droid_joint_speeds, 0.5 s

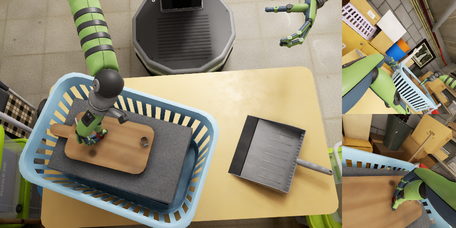R joints 1 54 13 52 111 -69 -99, 843 -310 241, 0 0 -100, 56 -83 0, 19, tips 15 22 147, 23 55 143, 6 58 144. L joints 19 20 -21 130 -84 -77 98, 523 283 292, 21 -97 -13, -97 -20 -11, 118, tips 15 27 141, 23 -110 144, 6 -110 144. Torso joints 414. Camera 1121 -48 1242, -31 -3 -95, 5 100 -5

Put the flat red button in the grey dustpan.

[-0.06, -0.15, 0.10, 0.10, 0.04, 0.04, 0.09, 0.96, 0.000, 0.000, 0.000, 0.000, 0.000, 0.000, 0.000, 0.000, 0.000, 0.00, 0.00, 0.00, 0.00, 0.00, 0.00, 0.00, 0.00, 0.000, 0.000, 0.000, 0.000, 0.000, 0.000, 0.000, 0.000, 0.000, 0.000]
